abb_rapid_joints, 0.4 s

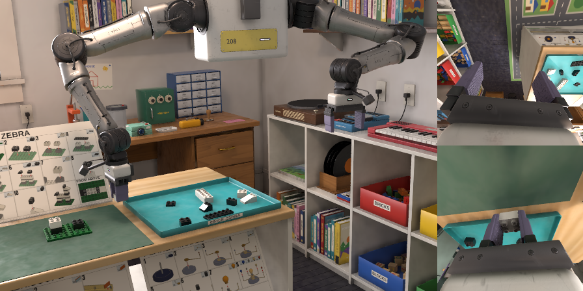R joints 0 79 -58 103 54 -40 -66, 227 -500 861, 0 0 -100, -97 -23 0, 30. L joints 67 48 -95 121 65 -80 76, 393 192 1039, 0 0 -100, 0 -100 0, 94. Torso joints 537. Base. Camera 1779 -664 1379, -93 29 -24, 31 95 -4
T_ROB_R: MoveAbsJ [-0.2,78.8,-58.0,103.1,53.9,-39.7,-66.4], vmax, fine, tool0;
T_ROB_R: g_MoveTo 30.4;
T_ROB_L: MoveAbsJ [66.6,48.3,-94.8,121.4,64.8,-79.6,76.1], vmax, fine, tool0;
T_ROB_L: g_MoveTo 94.0;
Set_torso [536.7];
Set_base [0.0,0.0,0.0];

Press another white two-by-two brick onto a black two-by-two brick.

T_ROB_R: MoveAbsJ [3.0,79.6,-57.2,88.3,74.5,-36.5,-87.7], vmax, fine, tool0;
T_ROB_R: g_MoveTo 0.0;
